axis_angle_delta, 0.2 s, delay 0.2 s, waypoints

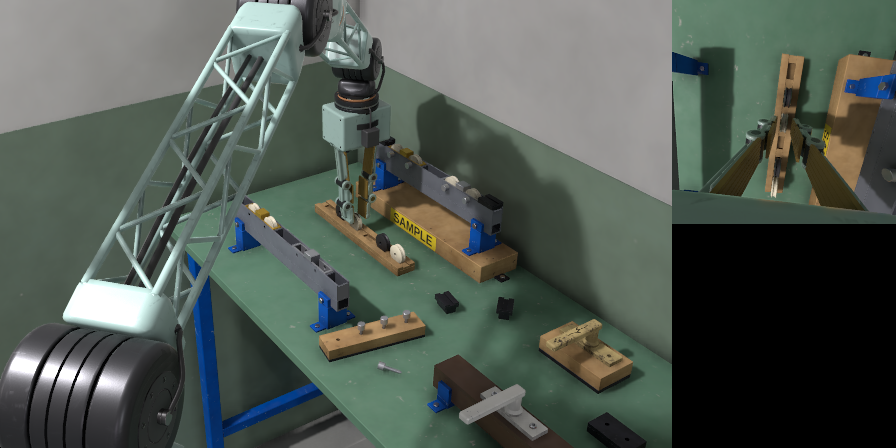R 945 487 65, 0 -1 -100, 97 -23 0, 28. Base. Camera -284 -630 991, 62 60 -50, 69 -72 0

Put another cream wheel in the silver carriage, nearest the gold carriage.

position: 0.0 0.0 0.1; rotation: 0.64 0.39 0.66 0.7; gripper: 0.7
base: 0.0 0.0 0.0
